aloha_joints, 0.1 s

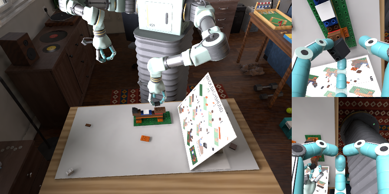R joints 105 43 -99 120 -112 104 44, 419 -181 341, 0 0 -100, -100 1 0, 10, tips 0 -13 133, 11 7 133, -11 6 133. L joints 91 29 -118 113 -122 76 -75, 426 128 152, 0 0 -100, -76 -65 0, 44, tips 0 43 146, 21 -9 150, -21 -9 150. Torso joints 492. Base. Camera 1120 458 906, -63 -36 -68, -45 89 -5
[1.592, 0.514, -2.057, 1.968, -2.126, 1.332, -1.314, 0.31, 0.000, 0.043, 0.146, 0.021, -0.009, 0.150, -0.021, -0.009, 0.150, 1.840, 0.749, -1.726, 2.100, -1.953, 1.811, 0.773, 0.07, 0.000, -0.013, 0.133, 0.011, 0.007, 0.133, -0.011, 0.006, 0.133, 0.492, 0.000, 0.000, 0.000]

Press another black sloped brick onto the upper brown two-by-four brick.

[1.577, 0.493, -2.096, 1.968, -2.146, 1.287, -1.445, 0.20, 0.000, 0.043, 0.145, 0.010, -0.007, 0.147, -0.010, -0.007, 0.147, 1.840, 0.748, -1.726, 2.099, -1.953, 1.811, 0.772, 0.07, 0.000, -0.013, 0.133, 0.011, 0.007, 0.133, -0.012, 0.007, 0.133, 0.492, 0.000, 0.000, 0.000]
